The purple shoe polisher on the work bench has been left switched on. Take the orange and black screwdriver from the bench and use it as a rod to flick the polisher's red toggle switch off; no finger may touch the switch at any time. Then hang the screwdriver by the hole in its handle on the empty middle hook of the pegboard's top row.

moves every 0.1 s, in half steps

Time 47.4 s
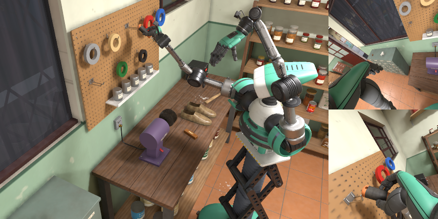C535 R471653670421527555550477584024t515525624i523565625m504563625r490543556l478542551e550711637 L565635538500600500595500532096t515512623i521394624m504394625r487393622l472396602e628650506

R496510505504500507500
R494512507502500507500
R494514507501500504500
R499500502499500498500
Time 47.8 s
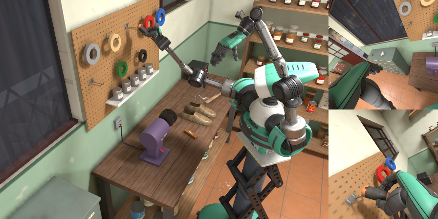C535 R471653670419522554550478584024t516525624i523565625m505563625r490543556l478542551e551713640 L566635537500600500595500532096t515512623i521394624m504394625r487393622l472396602e628650506

R499500504
R499502504
hold
hold
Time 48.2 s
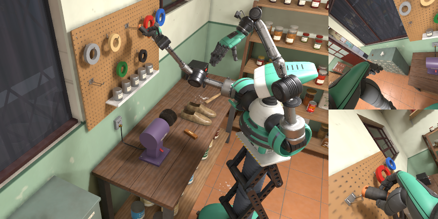C535 R471653670419524554550478584024t515525624i523565625m504563625r490543556l478542551e551712639 L565635537500600500595500532096t515512623i521394624m504394625r487393622l472396602e628650506

hold
R499500502500500500500t504541481
hold
hold
hold
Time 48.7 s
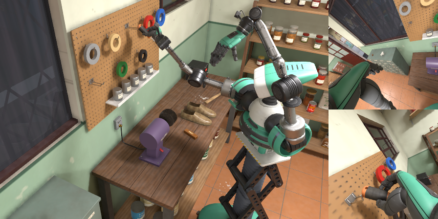C535 R471653670419524554550478584024t515525624i523565625m504563625r490543556l478542551e551712640 L565635538500600500595500532096t515512623i521394624m504394625r487393622l472396602e628650506

R500500500
hold
hold
hold
Rt503541482i498480492
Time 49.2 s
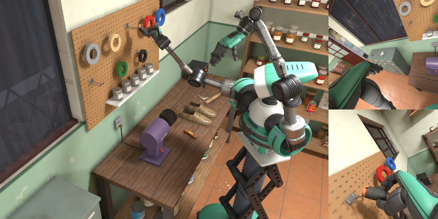C535 R471653670419524554550478584024t515525624i523565625m504563625r490543556l478542551e551712639 L565635538500600500595500532096t515512623i521394624m504394625r487393622l472396602e628650506

Rt501520494i499490497m501491496
Rt500499500i499500500m500499500
Ri499501500m500501500
Rt500499500i500502500m499501500
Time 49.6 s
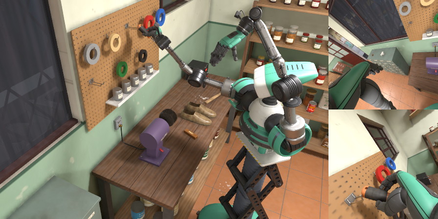C535 R471653670419524554550478584028t515522624i523566625m505565626r490543556l478542551e551712639 L565635538500600500595500532096t515512623i521394624m504394625r487393622l472396602e628650506

Rt500499500i500502500m500502500
Rt500498499i500503500m500503499
Rt500493499i500510500m501510499r500498503l500500502
Rt500492500i501512500m501512500r500498506l501498505
Rt500494501i501508500r501498506l501497506
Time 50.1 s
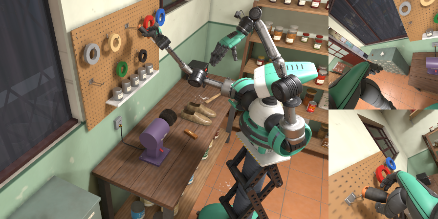C535 R471653670419524554550478584043t514517624i523576625m505574625r490541559l478542553e551712639 L565635538500600500595500532096t515512623i521394624m504394625r487393622l472396602e628650506

Rt501498501m501505500r500500503l500499503
Rr500500502l500500502
Rr500500502l500500502
R502500499t500501500
R509500497498502499500r500500502
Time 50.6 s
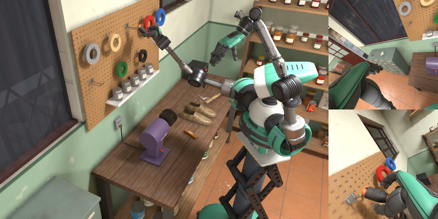C535 R471653670419524554550478584049t515515625i524579625m506579625r490540564l478540558e551712639 L565635538500600500595500532096t515512623i521394624m504394625r487393622l472396602e628650506

R517498491499502498500r500500502l501500501
R525492485r500500502
R537488475
R550484467l500499501
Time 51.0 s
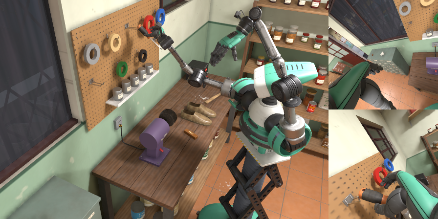C535 R477652667420525555550478583049t515515625i524579625m506579625r490540566l479540559e551713640 L565635538500600500595500532096t515512623i521394624m504394625r487393622l472396602e628650506

R560482459
R568478453
R571478452
R569478451
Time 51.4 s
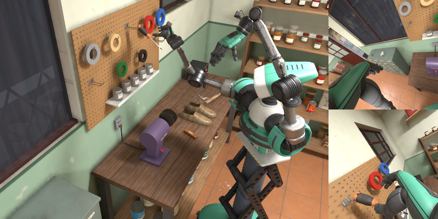C535 R490648658420525555550478584049t515515625i524579625m506579625r490540566l479539560e552713641 L565635538500600500595500532096t515512623i521394624m504394625r487393622l472396602e628650506

R555482462e489502480
R539488474e487508473
R519494485e491506481
R506498495e497504491
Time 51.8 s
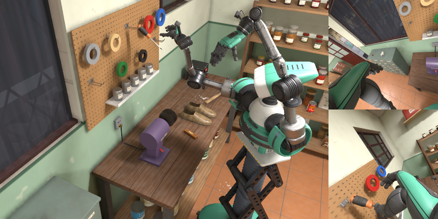C535 R499645652420525554550478584049t515515625i524579625m506579625r490540566l479539560e550714637 L565635538500600500595500532096t515512623i521394624m504394625r487393622l472396602e628650506

hold
R499500502
hold
hold
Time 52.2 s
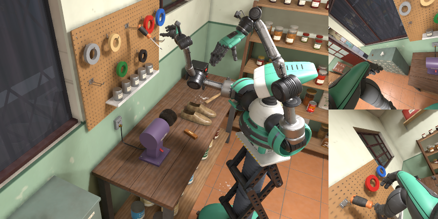C535 R499645652420525555550478584049t515515625i524579625m506579625r490540566l479539560e550714637 L565635538500600500595500532096t515512623i521394624m504394625r487393622l472396602e628650506

hold
hold
hold
hold
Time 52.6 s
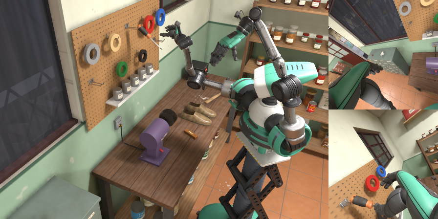C535 R499645652420525555550478584049t515515625i524579625m506579625r490540566l479539560e550714637 L565635538500600500595500532096t515512623i521394624m504394625r487393622l472396602e628650506

hold
hold
hold
hold
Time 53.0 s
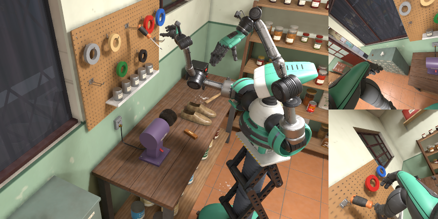C535 R499645652420525555550478584049t515515625i524579625m506579625r490540566l479539560e550714637 L565635538500600500595500532096t515512623i521394624m504394625r487393622l472396602e628650506

done
